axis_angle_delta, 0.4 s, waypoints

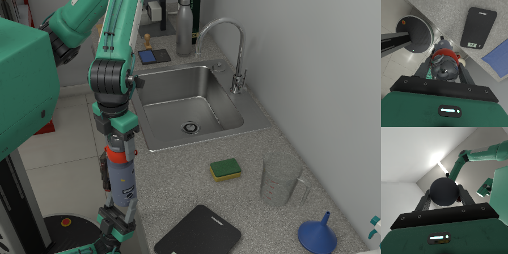R 473 -2 1059, 10 40 91, -97 26 -1, 67. L 475 2 1241, 1 1 -100, 96 -27 1, 68. Camera 912 -531 1911, -32 68 -66, 89 45 4

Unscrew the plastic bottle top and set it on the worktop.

right position: 0.0 0.0 0.1; gripper: 5.7
left position: -0.1 0.0 1.1; rotation: 0.26 0.27 -0.93 0.1; gripper: 5.8
